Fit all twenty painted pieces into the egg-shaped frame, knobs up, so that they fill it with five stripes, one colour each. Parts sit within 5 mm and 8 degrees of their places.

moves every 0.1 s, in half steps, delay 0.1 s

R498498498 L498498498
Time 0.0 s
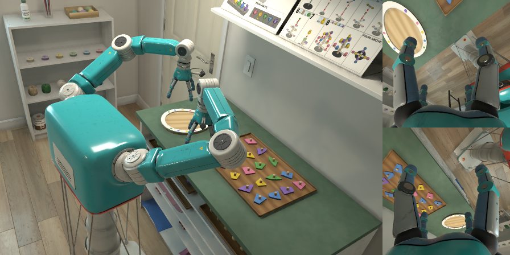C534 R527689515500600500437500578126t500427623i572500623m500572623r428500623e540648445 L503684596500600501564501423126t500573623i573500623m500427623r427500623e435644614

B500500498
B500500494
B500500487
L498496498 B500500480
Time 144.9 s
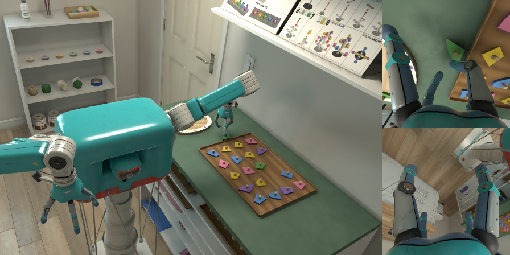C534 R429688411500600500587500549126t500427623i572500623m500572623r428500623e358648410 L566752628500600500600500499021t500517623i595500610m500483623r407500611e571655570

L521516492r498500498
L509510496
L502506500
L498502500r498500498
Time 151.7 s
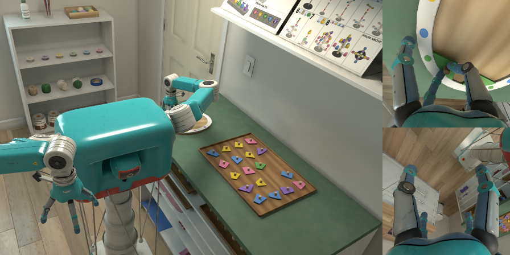C534 R429688411500600500587500549126t500427623i572500623m500572623r428500623e358648410 L489761664500600500599500485011t500512623i575500622m500488623r425500622e537690612

Lt500502500i503500499r497500499
Li511500494r489500494
L502490500t500503500i516500491m500497501r488500493
L505476495t500503500i515500490r486500491
L516462487500498500500i511500492r489500492
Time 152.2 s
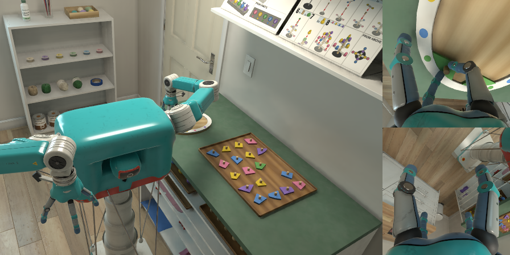C534 R429688411500600500587500549126t500427623i572500623m500572623r428500623e358648410 L490760664500600500599500485016t500515623i583500618m500486622r417500618e537690612

L532456474498494500500r492500494
L551458458498488500500i502500498m500499500r494500495
L571466442500482500500
L585476431500476500500
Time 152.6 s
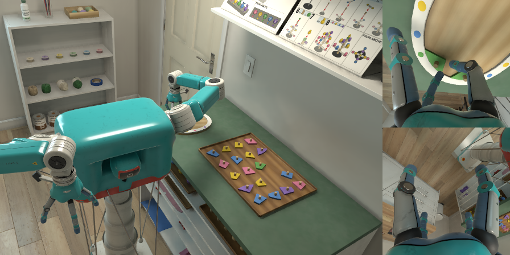C534 R429688411500600500587500549126t500427623i572500623m500572623r428500623e358648410 L496752659500600500599500489020t500517623i591500613m500483623r406500611e546683608

L592488424500472500500i504500497
L595496421498468500500
L595498421498466500500
L595498421498464500500i503500497
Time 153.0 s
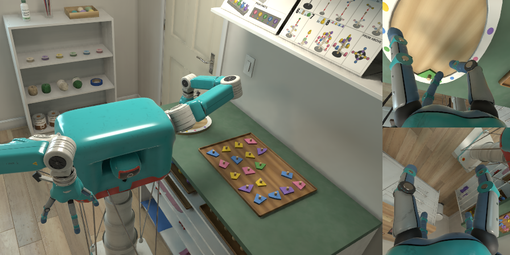C534 R429688411500600500587500549126t500427623i572500623m500572623r428500623e358648410 L516749643500600500600500510021t500517623i591500613m500483623r404500609e563671593

L595498421500464500500i503500497
L596500423500462498500i503500497
L597500421500460498500i502500498e510432421
L596498423500460500500
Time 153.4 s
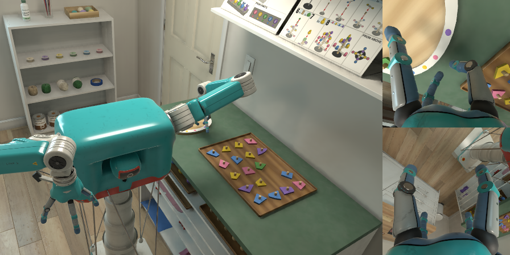C534 R429688411500600500587500549126t500427623i572500623m500572623r428500623e358648410 L534749628500600500594500533021t500517623i592500612m500483623r404500609e571657574

L597496421498460500500
L596498423498460500500i502500498
L596498423500460498500i502500498
L596498423500460498500i502500498
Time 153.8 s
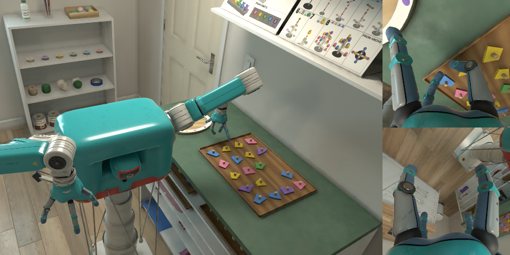C534 R429688411500600500587500549126t500427623i572500623m500572623r428500623e358648410 L558749609499600500579501562021t500517623i591500613m500483623r404500609e571646558

L595498421500462500500
L597500421500464500500
L598500423500464498500i504500497
L598500423500466498500
